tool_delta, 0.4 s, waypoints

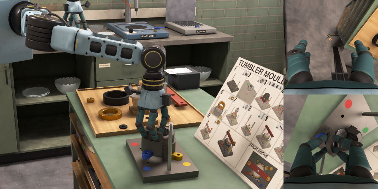R 34 472 1047, 0 100 0, 52 0 85, 11, tips 18 -14 130, 19 13 130, -19 13 129, -19 -14 130. L -309 329 1872, 0 100 0, 68 0 -73, 112, tips 19 66 131, 19 -66 131, -19 -66 131, -19 66 131. Base. Camera 576, 0 32 95, 100 -1 0

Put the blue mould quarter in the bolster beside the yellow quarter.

R500509514499500501489t500514494i500481491m500481490r500520491 L500499500500500500500 B500499500
